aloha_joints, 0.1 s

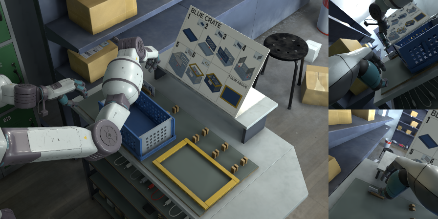R joints 72 0 -57 65 28 -64 47, 843 236 137, -3 21 -98, 98 19 1, 26, tips 22 35 153, 30 81 154, 6 81 155. L joints 7 49 -30 133 -28 -63 73, 532 253 91, 50 9 -86, -85 -14 -50, 27, tips 21 -34 153, 30 -82 154, 6 -82 155. Torso joints 522. Base. Camera 150 -1083 1361, 37 61 -70, 86 -52 0
[0.121, 0.851, -0.522, 2.325, -0.492, -1.106, 1.266, 0.23, 0.021, -0.034, 0.153, 0.030, -0.082, 0.154, 0.006, -0.082, 0.155, 1.262, -0.003, -1.004, 1.140, 0.488, -1.122, 0.813, 0.22, 0.022, 0.035, 0.153, 0.030, 0.081, 0.154, 0.006, 0.081, 0.155, 0.522, 0.000, 0.000, 0.000]

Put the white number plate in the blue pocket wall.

[0.120, 0.852, -0.522, 2.324, -0.492, -1.103, 1.268, 0.24, 0.021, -0.034, 0.153, 0.030, -0.082, 0.155, 0.006, -0.082, 0.155, 1.254, -0.004, -1.008, 1.135, 0.478, -1.108, 0.816, 0.22, 0.022, 0.035, 0.154, 0.030, 0.082, 0.155, 0.006, 0.081, 0.155, 0.523, 0.000, 0.000, 0.000]
